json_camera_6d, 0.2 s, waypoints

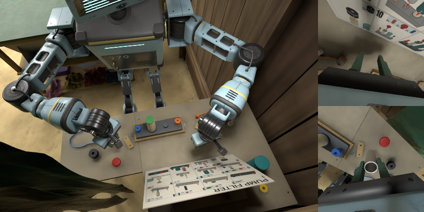R -202 156 796, 5 49 87, -50 77 -40, 34. L 198 173 812, 6 49 87, -94 33 -12, 40. Base. Camera 889, -6 -48 -87
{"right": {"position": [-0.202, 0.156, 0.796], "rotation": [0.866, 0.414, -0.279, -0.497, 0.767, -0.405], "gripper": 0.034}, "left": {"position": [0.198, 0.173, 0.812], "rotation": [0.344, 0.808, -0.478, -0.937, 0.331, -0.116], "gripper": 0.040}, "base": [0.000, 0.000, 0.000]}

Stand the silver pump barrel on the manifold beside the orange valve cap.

{"right": {"position": [-0.202, 0.156, 0.796], "rotation": [0.866, 0.414, -0.279, -0.497, 0.768, -0.404], "gripper": 0.025}, "left": {"position": [0.198, 0.173, 0.812], "rotation": [0.344, 0.808, -0.478, -0.937, 0.331, -0.116], "gripper": 0.040}, "base": [0.002, 0.028, -0.029]}
